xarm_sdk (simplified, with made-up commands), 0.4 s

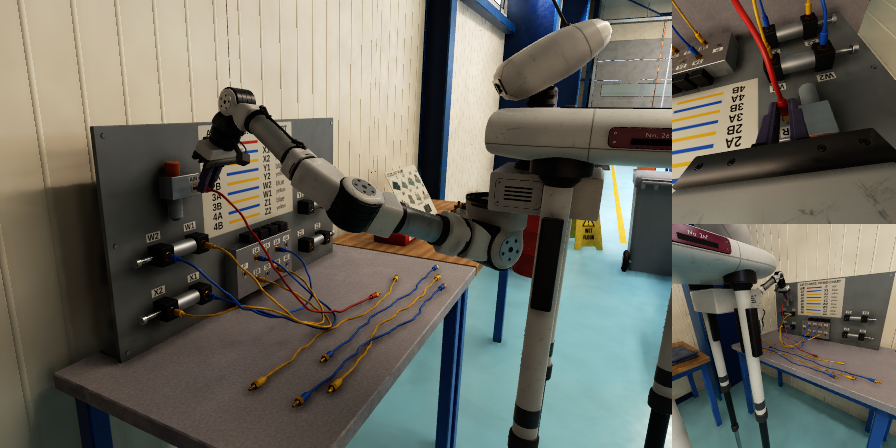R 878 233 1253, 49 0 -87, 0 100 0, 14. Base. Camera 63 1070 1443, 46 -85 -24, -88 -48 1
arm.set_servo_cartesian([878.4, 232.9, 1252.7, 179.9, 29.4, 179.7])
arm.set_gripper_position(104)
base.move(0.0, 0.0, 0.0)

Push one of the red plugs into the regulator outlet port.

arm.set_servo_cartesian([894.9, 232.2, 1252.5, 179.7, 30.4, 179.7])
arm.set_gripper_position(2)
base.move(-0.2, 0.0, 0.0)
